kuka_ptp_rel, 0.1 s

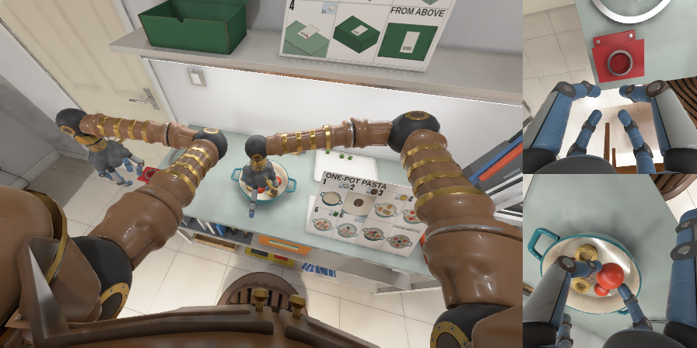R joints 15 83 -107 109 72 -77 13, 545 87 108, 10 0 -99, 9 100 0, 50, tips 0 -34 179, 141 0 162, 0 35 179, -138 0 164. L joints -6 67 86 108 -69 -101 21, 475 649 170, 0 0 -100, 50 -87 0, 54, tips 0 37 179, 36 0 179, 0 -36 179, -36 0 179. Torso joints 444. Base. Camera 110 13 818, 58 9 -81, 15 -99 0

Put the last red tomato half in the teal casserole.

R: PTP_REL {A1 -0.22, A2 -0.47, A3 -0.46, A4 -0.51, A5 -0.47, A6 0.10, A7 -0.08}
R: GRIP(34.3)
L: GRIP(54.2)
